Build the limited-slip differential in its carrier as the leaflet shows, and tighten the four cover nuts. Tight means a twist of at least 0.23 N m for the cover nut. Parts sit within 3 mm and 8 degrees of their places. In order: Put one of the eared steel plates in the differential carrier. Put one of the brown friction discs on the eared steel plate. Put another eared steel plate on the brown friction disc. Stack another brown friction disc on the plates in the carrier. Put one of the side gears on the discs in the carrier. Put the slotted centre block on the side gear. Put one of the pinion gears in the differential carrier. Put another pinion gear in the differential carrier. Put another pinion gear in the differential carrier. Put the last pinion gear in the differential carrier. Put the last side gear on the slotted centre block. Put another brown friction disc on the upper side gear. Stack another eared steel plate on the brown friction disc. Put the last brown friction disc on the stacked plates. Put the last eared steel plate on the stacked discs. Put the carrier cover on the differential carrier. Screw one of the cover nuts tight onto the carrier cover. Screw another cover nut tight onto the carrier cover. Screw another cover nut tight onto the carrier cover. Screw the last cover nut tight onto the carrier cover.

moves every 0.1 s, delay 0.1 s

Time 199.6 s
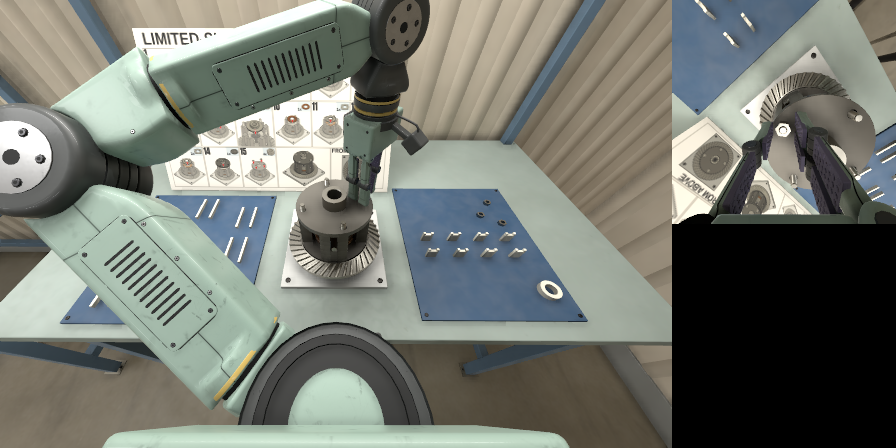C550 R514573337500600500435500424027e436534298 E500550

R500500500500443500500e500499499
R500500500500443500500e500501501
R500500500500443500500e499503502
R500500500500442500500e500498498
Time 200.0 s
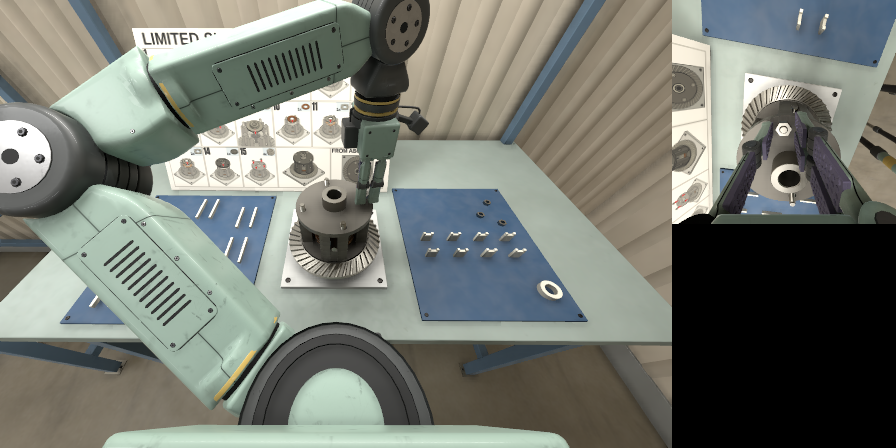C550 R514573337500600500527500404027e436533298 E500550

R500500500500443500500e500497497
R500500500500442500500e500500500
R500500500500442500500e499503502
R500500500500443500500e500503503
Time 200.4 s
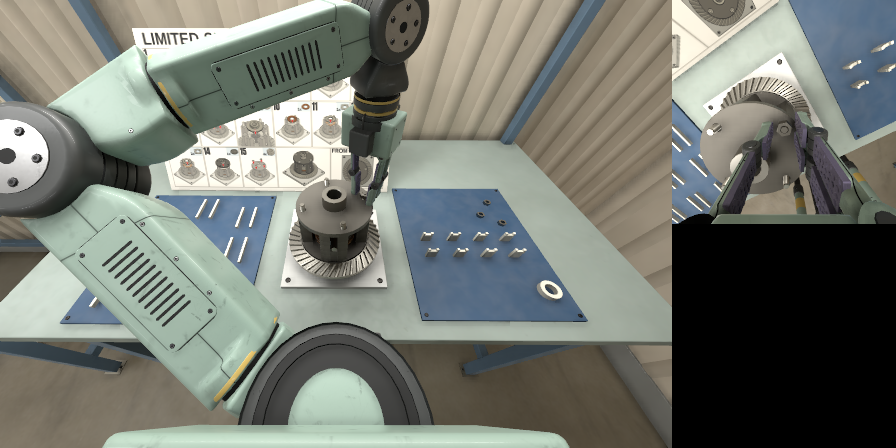C550 R514573337500600500590500456027e436533298 E500550

R500500500500442500500e500499499
R500500500500443500500e500497498
R500500500500441500500e500499499
R500500500500442500500e500502501
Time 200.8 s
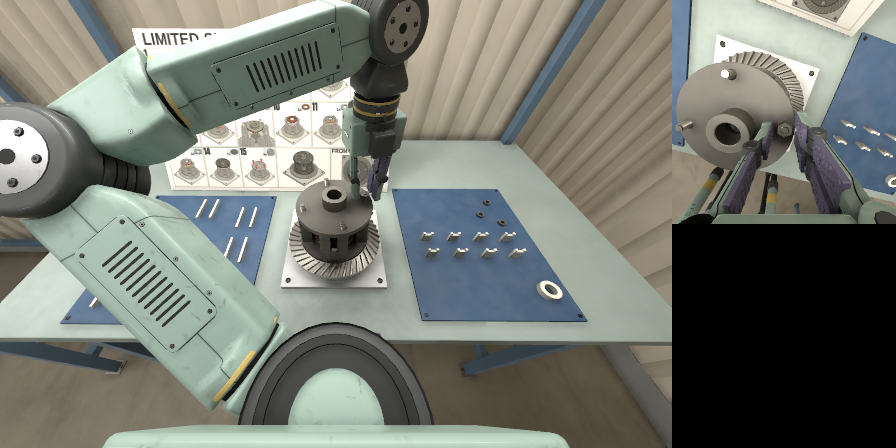C550 R514573337500600500592500538027e435533298 E500550

R500500500500444500500e500500500
R500500500500453500500e501498499
R500500499500465500500
R500500500500480500500
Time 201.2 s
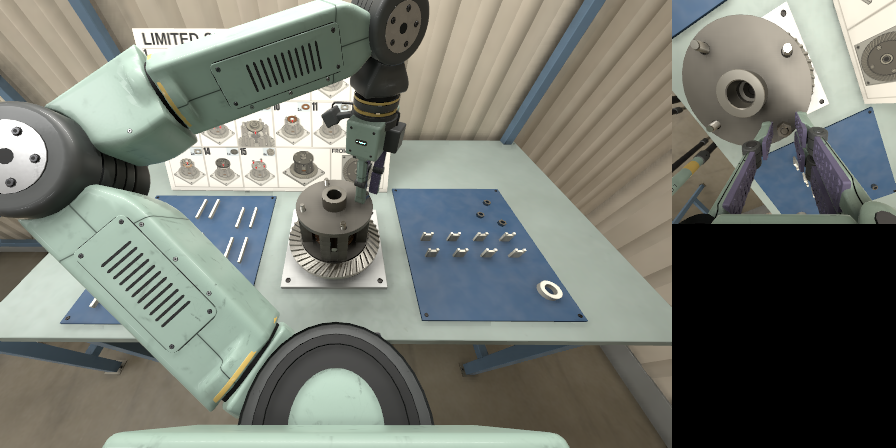C550 R514573337500600500542500591027e435533298 E500550

hold
hold
hold
R500500500500500500485
hold
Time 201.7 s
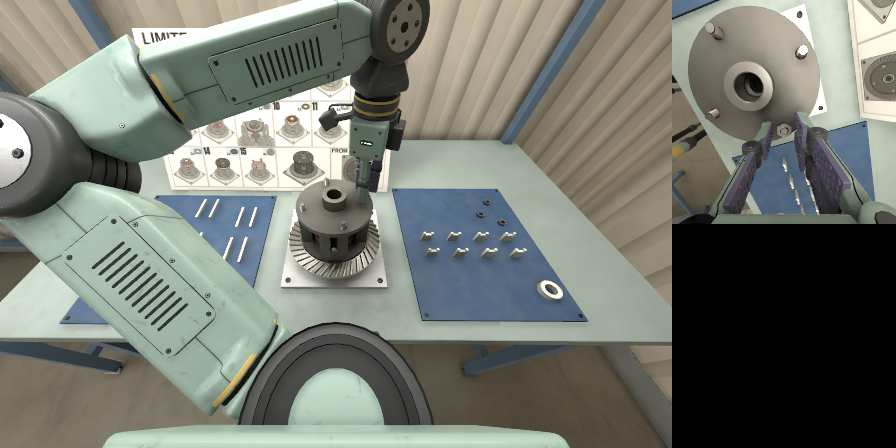C550 R514573337500600500531500595027e436530296 E500550

hold
hold
hold
hold
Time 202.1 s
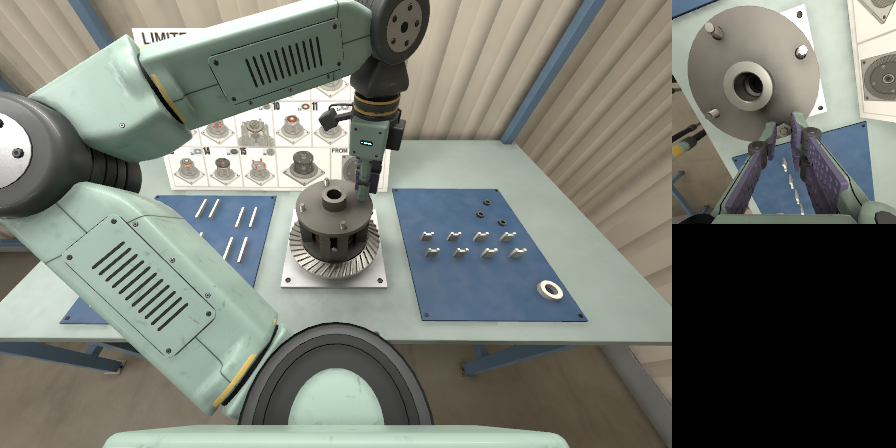C550 R514573337500600500531500595017e436530296 E500550

R500500499500500500493
hold
R500500499500513500500e499510508
R500500499500536500500
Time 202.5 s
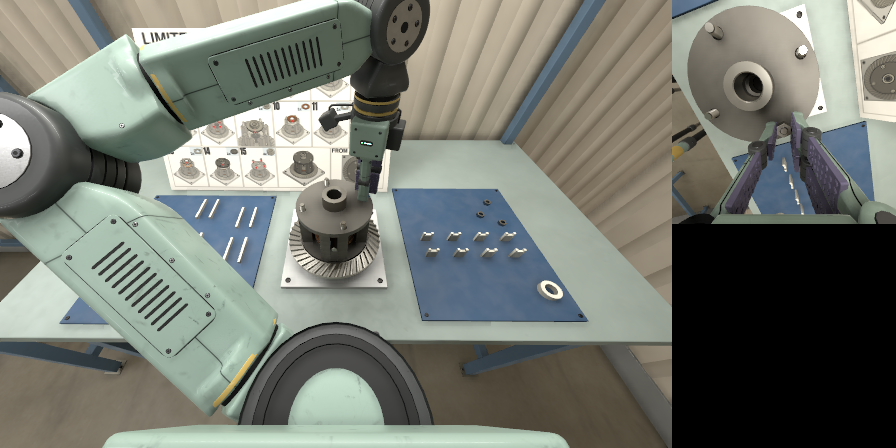C550 R514573337500600500531500595017e436530295 E500550

R500500499499552500500
R500500499499557500500
R500500499500558500500e501518514
R499500499500558500500e500506504
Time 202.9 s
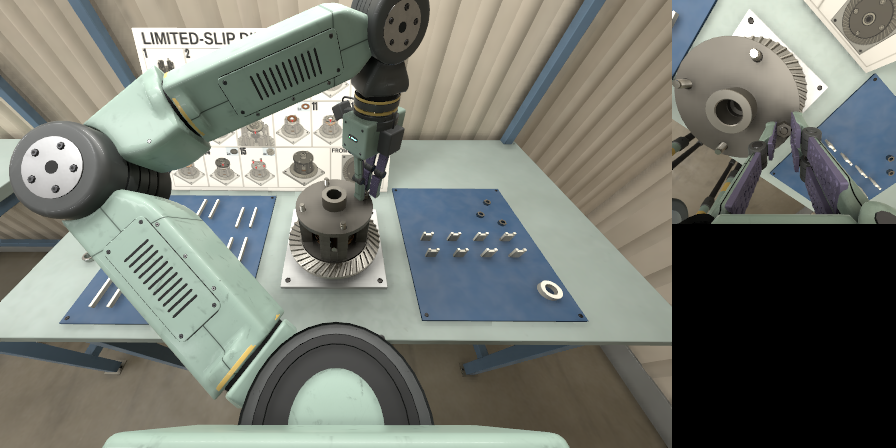C550 R514573337500600500582500557017e435541304 E500550

R499500499500559500500e500498498
R499500499500558500500e501495497
R499500499500559501500e500500500
R499500499500558501500e500501501
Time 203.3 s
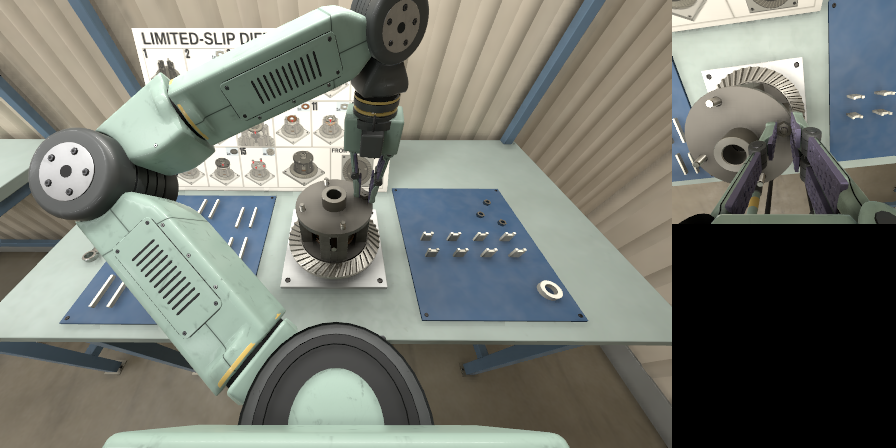C550 R514573337500600500597500475017e435542304 E500550

R499500499499558500500e500500500
R499500499499559500500e500498499
R499500499500559501500e500498499
R499500499500557501500e500502502
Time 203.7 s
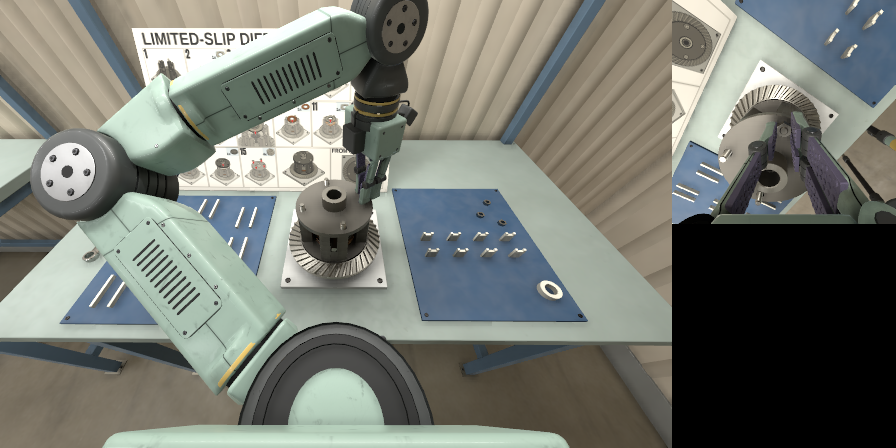C550 R514573337500600500545500411017e435542304 E500550

R499500500500559501500e500502501
R499500500499558500500e500498498
R499500500500559500500e500499499
R499500500500558501500e500499500
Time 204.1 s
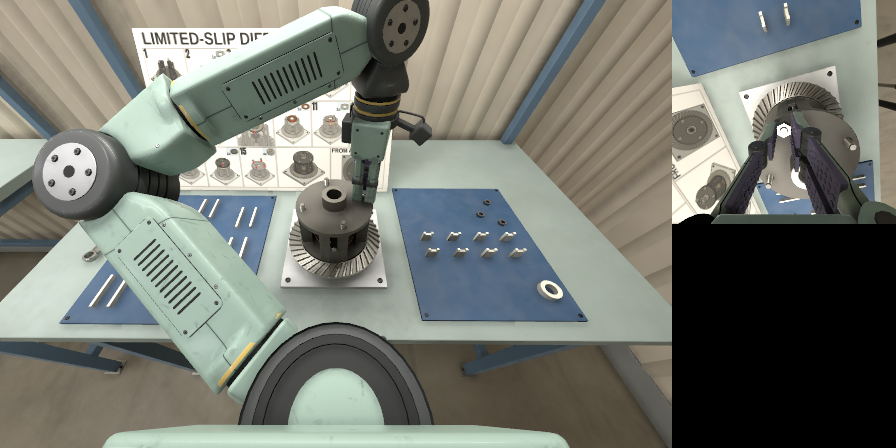C550 R514573337500600500463500407017e435542305 E500550

R499500500500558501500e501501502
R499500500500558500500e500501500
R499500500500558500500e500497498
R499500500500557500500e500500500
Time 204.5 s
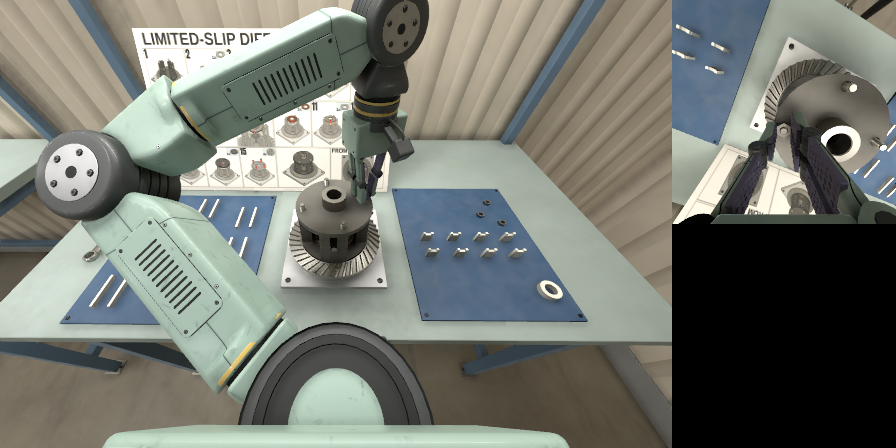C550 R514573337500600500405500468017e435543305 E500550

R499500500500558500500e500501501
R499500500500558501500e501500501
R499500500500552500500e502507506
R499500500500538500500
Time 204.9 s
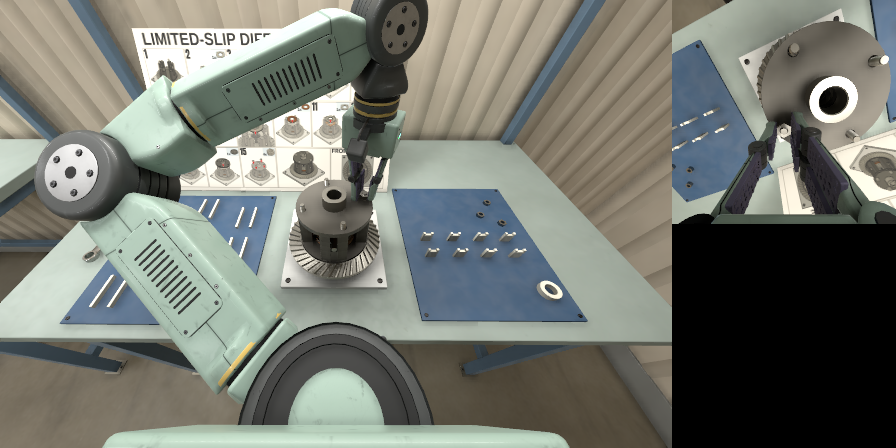C550 R514573337500600500413500550017e435543305 E500550

R499500500500524500510
R500500500500511500500
R500500500
hold
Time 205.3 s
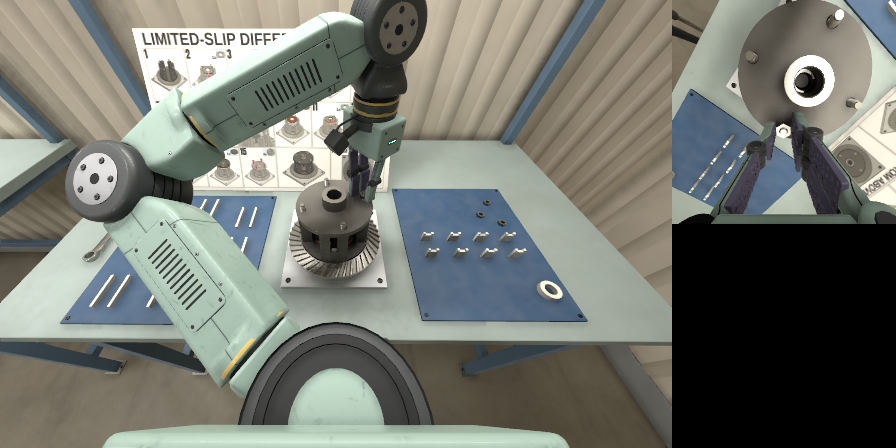C550 R514573337500600500438500579020e436548308 E500550

hold
hold
R500500500500476500500
R500500500500453500500e497472480
R500499500500444500500
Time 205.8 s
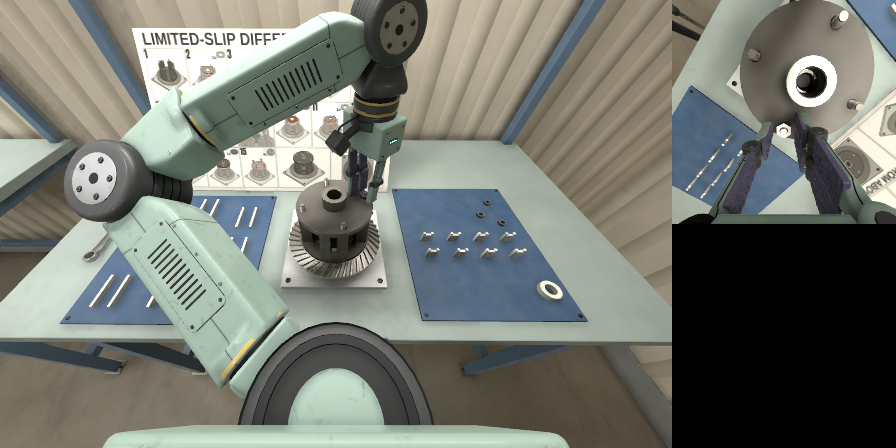C550 R514573337500600500436500577027e436546307 E500550

R500499500500443500500
R500500500500443500500e501481485
R500500500500444500500e500496496
R500500500500444500500e499500499
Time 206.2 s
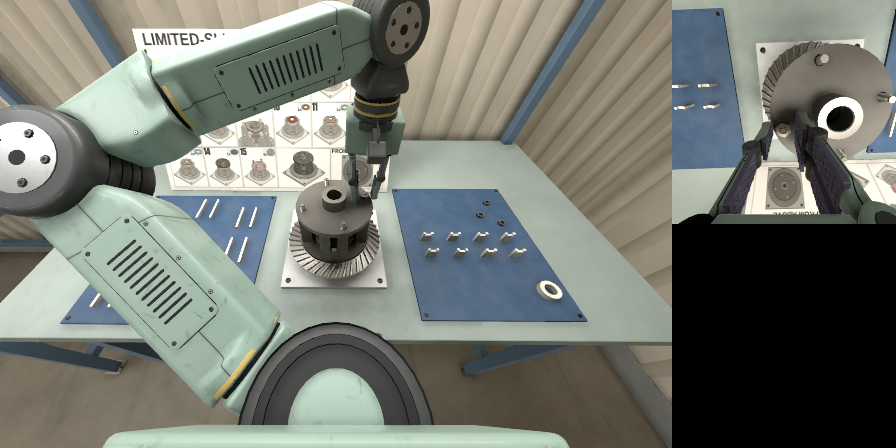C550 R514573337500600500400499495027e436534298 E500550

R500500500500443500500e499500499
R500500500501443500500e499500499
R500500500501443500500e499501500
R500500500500443500500e500501501
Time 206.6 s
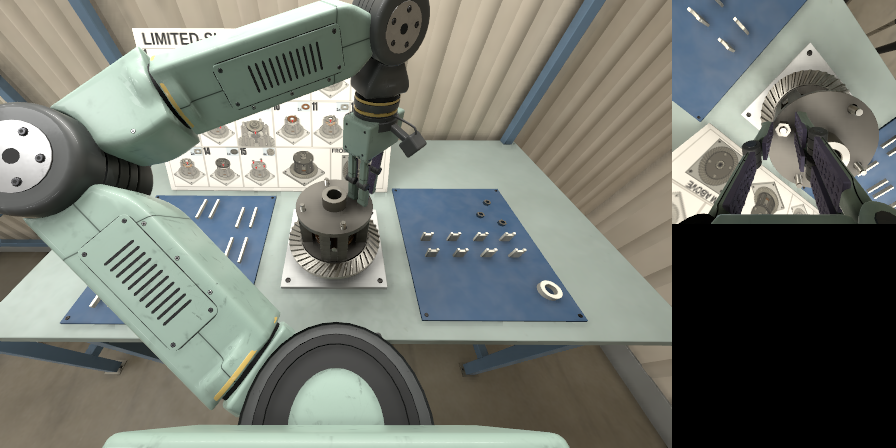C550 R514573337500600500437500423027e436533298 E500550

R500500500500442500500e500502501
R500500500500444500500e500502501
R500500500500442500500e500498498
R500500500500443500500e500497498
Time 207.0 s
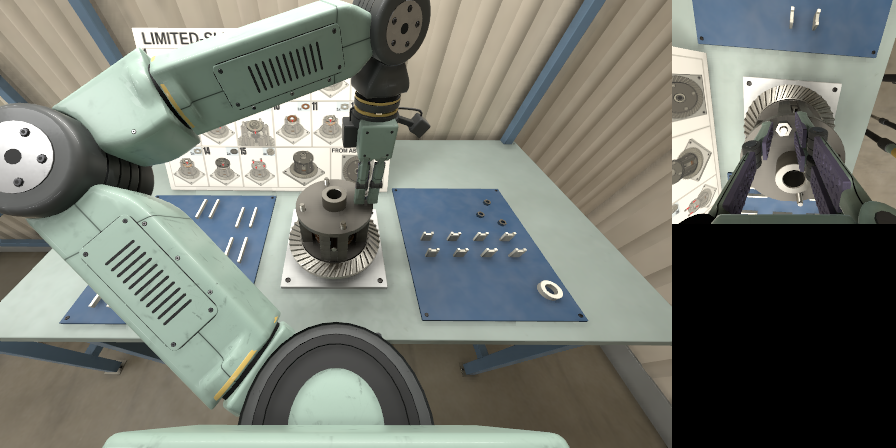C550 R514573337500600500516500401027e436534298 E500550

R500500500500442500500e499501500
R500500500500444500500e499504503
R500500500500443500500e500500500
R500500500501444500500e500497498
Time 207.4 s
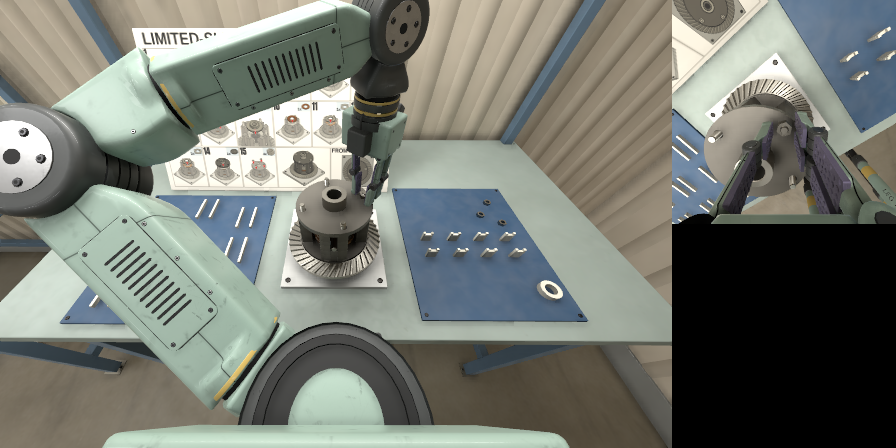C550 R514573337500600500579500438027e436534298 E500550

R500500500500443500500e499500499
R500500500500442500500e500502502
R500500500500444500500e500501501
R500500500500444500500e500500500
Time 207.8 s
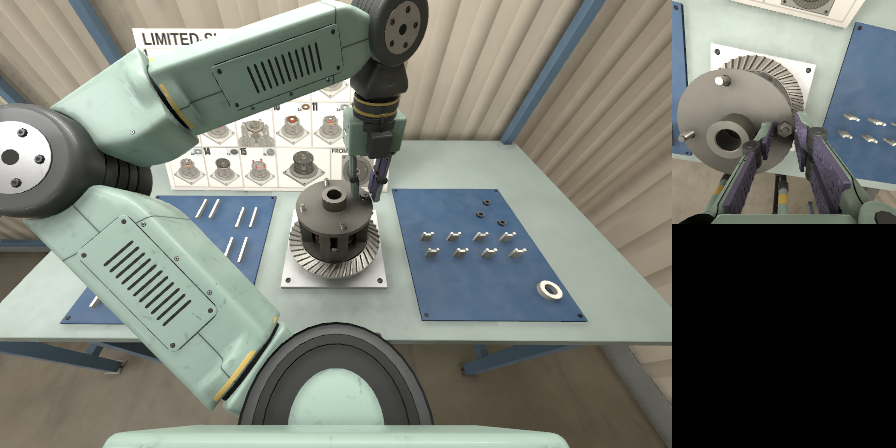C550 R514573337500600500596500528027e435534298 E500550

R500500500500444500500e500499499
R500500500500452500500e500503502
R500500500500465500500e500500500
R500500500500481500500
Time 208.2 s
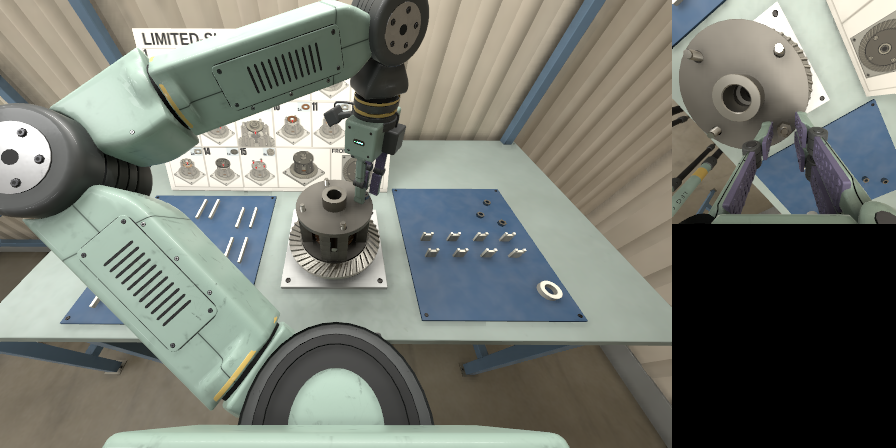C550 R514573337500600500549500587027e435534298 E500550

hold
hold
hold
R500500500500500500485
